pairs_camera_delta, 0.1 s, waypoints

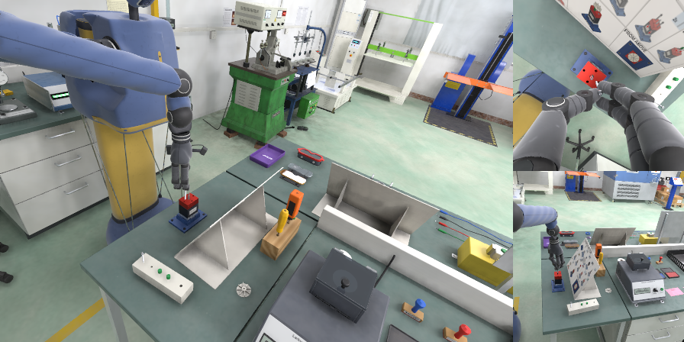R -268 48 981, -10 85 52, 3 53 -85, 0, tips 0 -7 176, 15 8 178, -15 7 176. Base. Camera 826, 15 -81 -57

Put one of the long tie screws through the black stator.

position x=-1 y=+4 z=-1 rotation rx=-0.8 ry=+0.2 rz=-0.5 grip=+1 thumb thumb_x=+0 thumb_y=+5 thumb_z=-2 index index_x=+0 index_y=-8 index_z=-3 middle middle_x=+0 middle_y=-2 middle_z=-1 | base forward=+0 left=+0 turn_left=+0.0
